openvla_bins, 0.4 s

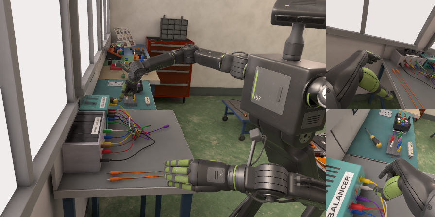R -228 -51 1450, -47 87 16, 2 -17 99, 14, tips 15 26 124, 15 68 125, 7 44 70, -10 41 63, -22 39 57. L 67 163 729, -38 20 91, 92 18 34, 96, tips 15 12 123, 21 -106 124, 4 -106 125, -13 -107 122, -28 -104 102. Base. Camera 602, 6 -93 -36

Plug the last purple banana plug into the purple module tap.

143 127 130 81 159 136 37 128 128 128 128 128 128 128 128 129 128 128 129 128 128 129 127 128 128 128 128 128 255 128 128 128 128 128 128 128 128 128 128 128 128 128 128 128 128 128 128
